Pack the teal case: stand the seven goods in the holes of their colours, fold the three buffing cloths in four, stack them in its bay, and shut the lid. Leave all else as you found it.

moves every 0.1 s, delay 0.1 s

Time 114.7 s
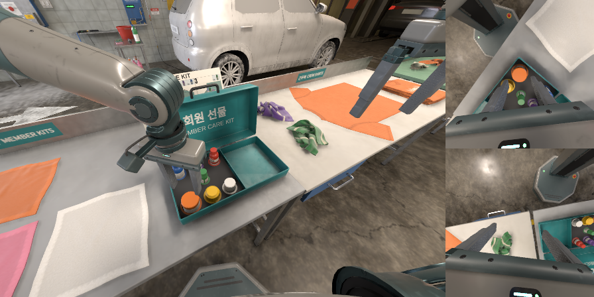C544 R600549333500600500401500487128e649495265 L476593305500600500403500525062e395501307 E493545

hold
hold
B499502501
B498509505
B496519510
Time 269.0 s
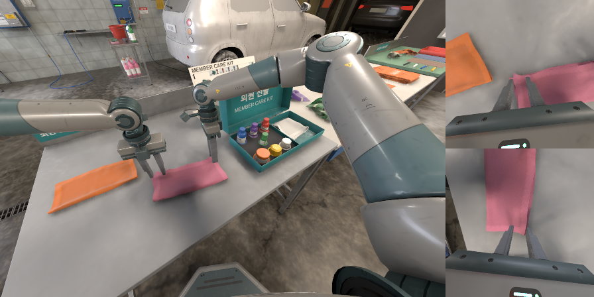C545 R492618356507598479469522592034e564523345 L437618334500600500595500533034e363537295 E493545

R495467504511494503500 L480470492500493500500
R495465500511492504500 L478466492500491500500
R494464496509487504500 L475463492500487500500
R495466491506484503500 L473463491500483500500
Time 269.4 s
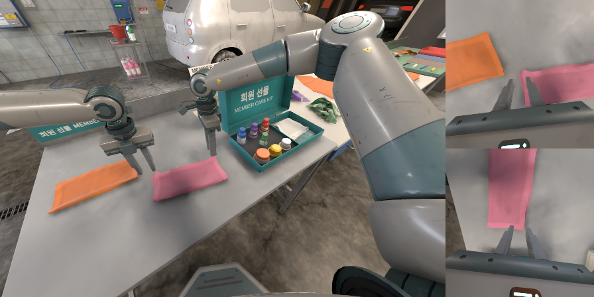C545 R490607357504600492460509591034e566515342 L430608332501600500591499541034e358533287 E493545

R495468487504481502500e502482493 L471463491500480501500
R495468485503479502500e502483493 L471464491499478501500
R495469484503479502500e502484493 L471464491499478501500
R495469485503479502500e502486493 L471465491499478500500
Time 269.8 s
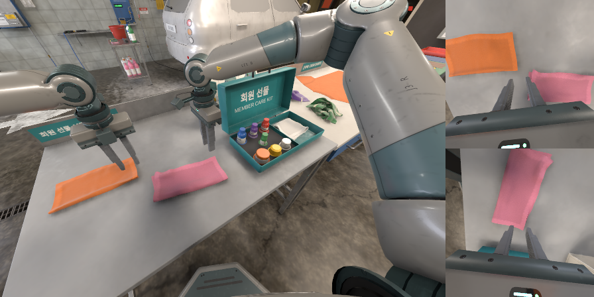C544 R488597353502600497440504580034e568508340 L420596329500600500579500562034e352529278 E493545

R495472486502480502500e502488494 L473467491500480500500
R495475487502483502500 L476471492500482500500
R497481489501487501500 L482477493500486501500
R498486492501490501500 L487483496500490501500
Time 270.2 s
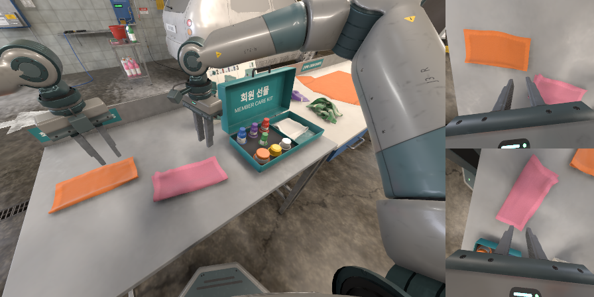C544 R486589349501600500425501566034e568504338 L412586327501600500564499577034e349526270 E493545

R500491496 L494490497
hold
R501498499 L500497498500499500500
hold
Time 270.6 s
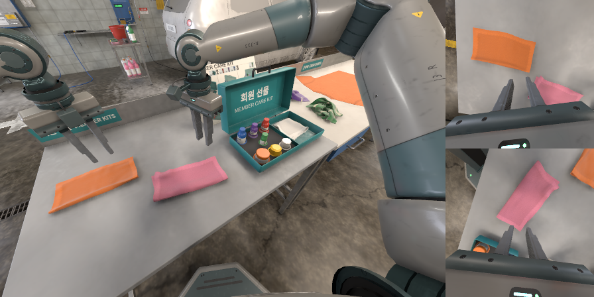C544 R486587348500600500422500562034e569503337 L410584326500600500560500580034e348526268 E493545

L501499499
hold
hold
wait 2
R502499499 L502499500
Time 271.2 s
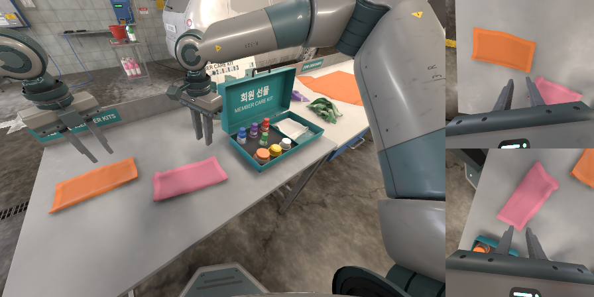C544 R485587348500600500422500562034e569503337 L410584326500600500560500580034e348526268 E493545

hold
hold
L501499499
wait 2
R499502498500497500526 L499498498500498500500
R497504496500493500500 L497498498500496500500
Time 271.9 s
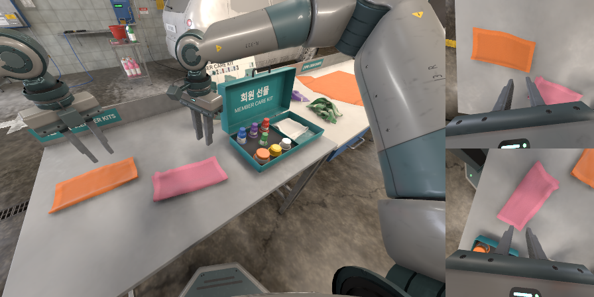C544 R486587348500600500422500562034e569503337 L410584326500600500560500580034e348526268 E493545

R495508494500488500500 L493497497500493500500e498498494
R492510492500484500500 L490497496500490500500
R490513490500481500500 L487496495500487500500
R489514489500478500500 L485496495500485501500
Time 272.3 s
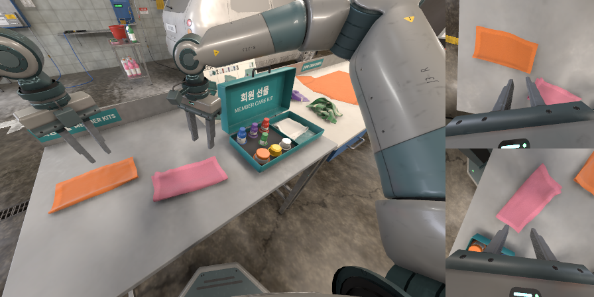C544 R484589346500600500415500553060e567505338 L408584325500600500554500584034e347526266 E493545

R489515489500477500500 L483496495500484501500
R489515489500477501500 L482496494500483501500
R489516489500477501500 L482495494500483500500
R489516488500477501500e487512505 L482495494500483500500
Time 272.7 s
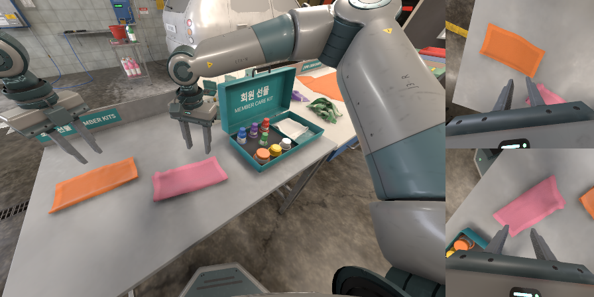C544 R480594343501600500405501530060e563510341 L402583324500600500538500592034e346527262 E493545

R489516488500477500500e485512505 L482495494500483500500
R488515488500477500500 L482495494500483500500
R488515489500477500500 L482495493500483500500
R489516490500477500500 L482496494500483500500
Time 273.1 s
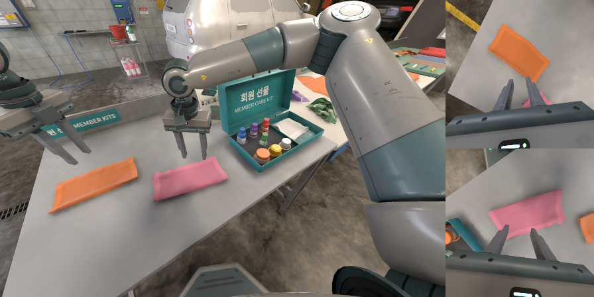C544 R476600339500600500400500504060e559514342 L396582322500600500519500598034e344528257 E493545

R490519490500479500500 L482496494500483501500
R491521491500481500500 L482496494500483501500
R491525491500483501500 L483495494500483501500
R492528492500484501500 L483495494500484500500
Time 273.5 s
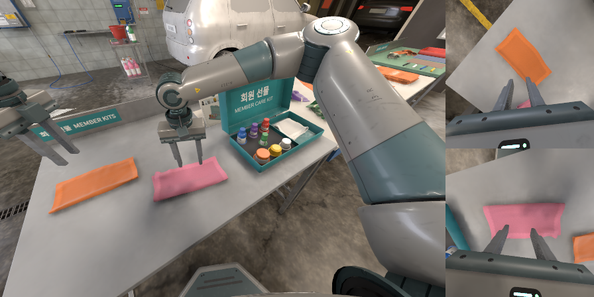C544 R472607336501600500403501477060e554521344 L389581320500600500497500600034e342530251 E493545

R494530493500487500500 L485496495500485500500
R496529495501490500500 L488496496500488500500
R498526497e492515503 L491497496500491500500
R499521498 L494497497500494501500
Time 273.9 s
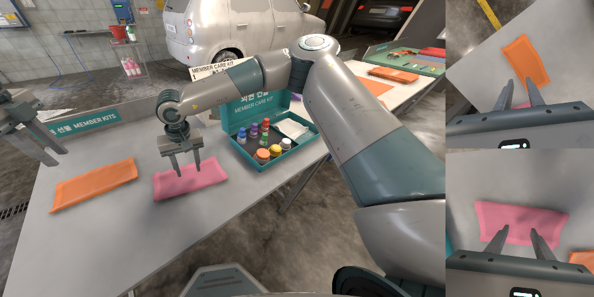C544 R470617334501600500407501463060e551527346 L384580319500600500481500598034e341532248 E493545

R501513498500499500500 L497498498500496501500
R501506499
hold
hold
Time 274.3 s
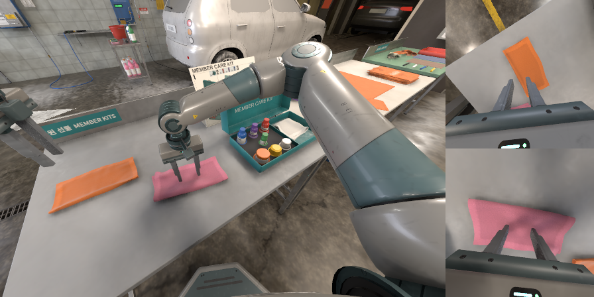C544 R469621334501600500408501461060e550529346 L382579318500600500477500597034e340532247 E493545

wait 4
L501498498
hold
hold
hold
R501502499
R501505499
R501507499
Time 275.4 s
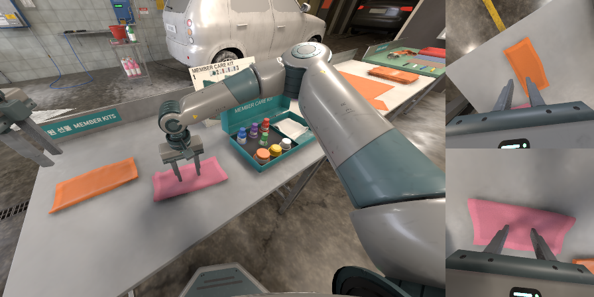C544 R469621334500600500408501462060e550529346 L382579318500600500477500597034e340532247 E493545

R501507499
hold
hold
hold
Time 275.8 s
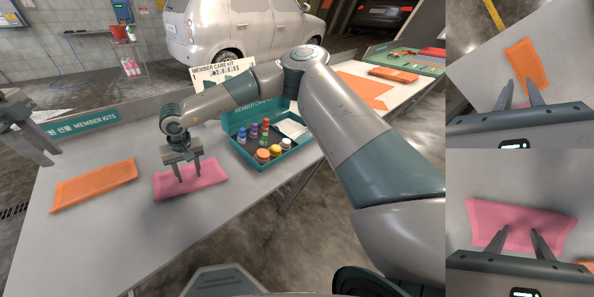C544 R469623334500600500408500461060e549530347 L382579318500600500477500597034e340532247 E493545

R501503499500500500494
hold
R501503499500500500494
hold
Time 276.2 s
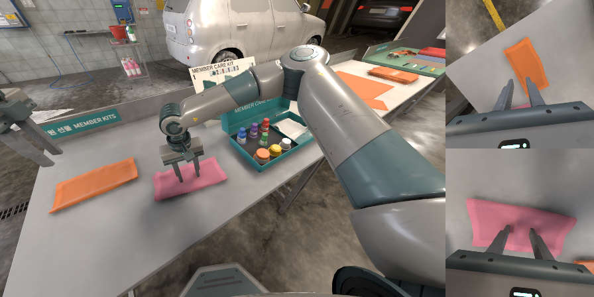C544 R469623334500600500408500462054e549530347 L382579318500600500477500597034e340532247 E493545

R502503499500500500494
hold
R502502499500500500494
hold
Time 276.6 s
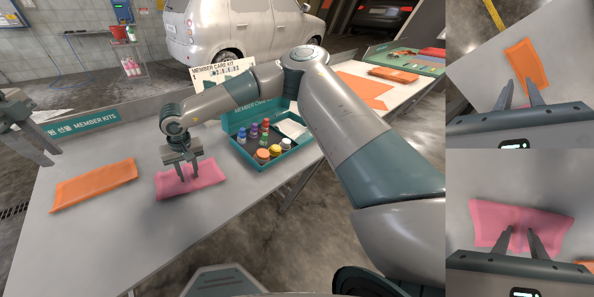C544 R469623334500600500408500462043e549530347 L382579318500600500477500597034e340532247 E493545

R502503499500500500494
hold
R502503499500500500494
hold
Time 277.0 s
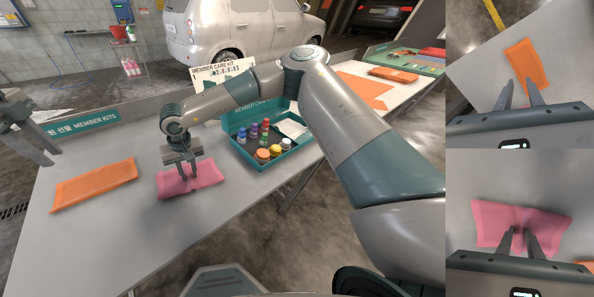C544 R469623334500600500408500462032e550530347 L382579318500600500477500597034e340532247 E493545

R502503499500500500494
hold
R501503499500500500494
hold
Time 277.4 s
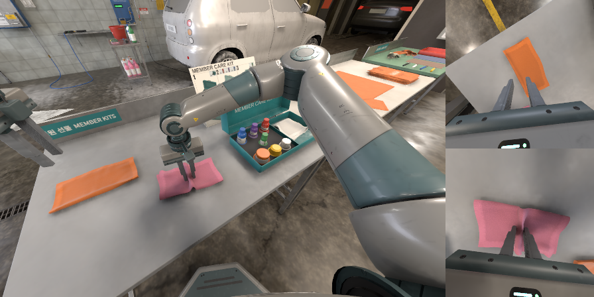C544 R469623334500600500408500462020e550530347 L382579318500600500477500597034e340532247 E493545

R501503499500499500494
hold
R502503499500500500496
hold
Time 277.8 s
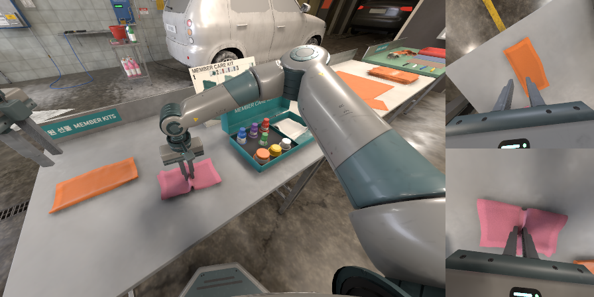C544 R469623334500600500408500461012e550531347 L382579318500600500477500597034e340532248 E493545

hold
hold
R502496499500500500497
R502489499500500500497
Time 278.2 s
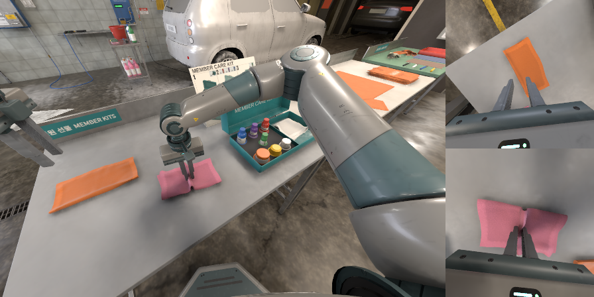C544 R469623334500600500408500462011e550531347 L382579318500600500477500597034e340532247 E493545

R502482499500499500497
R502476499
R502470499500500500500
R504466499
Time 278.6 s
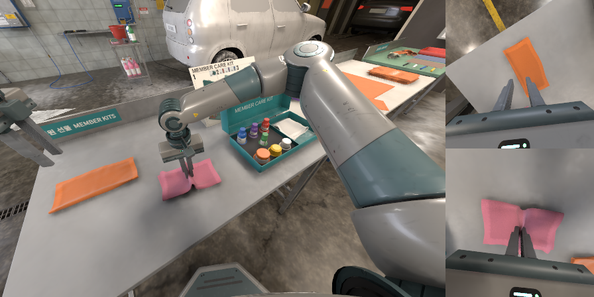C544 R470619334500600500408500461006e551528346 L382579318500600500477500597034e340532247 E493545

R505464499500500500497e505478494
R505462500500500500500 Le501497501
R506462499500500500504
R505461499
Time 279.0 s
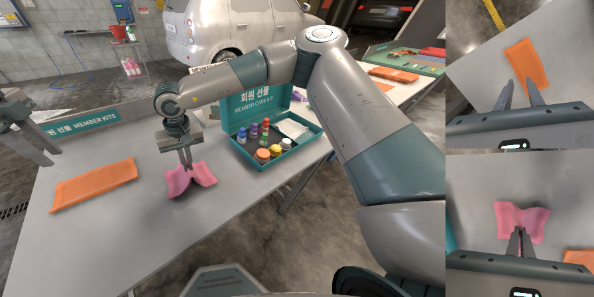C544 R471607334500600500408500461006e553521344 L382579318500600500477500597034e340532247 E493545

R505462499
R506462500
R506462500
R506463500
